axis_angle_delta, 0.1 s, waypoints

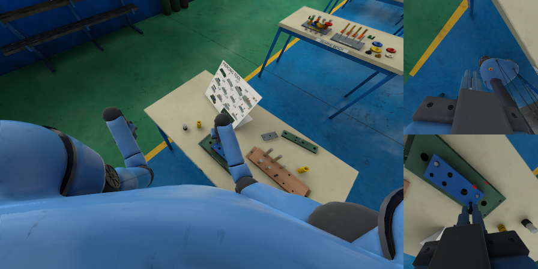R 470 -30 107, 0 0 -100, -23 97 0, 12. L 395 479 145, 0 0 -100, -2 -100 0, 5. Base. Camera 94 11 875, 46 8 -88, 16 -99 0

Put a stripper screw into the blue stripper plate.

right position: 0.0 0.0 -0.4; rotation: 0.75 0.01 -0.66 0.4; gripper: 0.6
left position: 0.0 0.0 0.0; rotation: -0.01 -0.23 -0.97 0.3; gripper: 0.8
base: 0.0 0.1 0.0
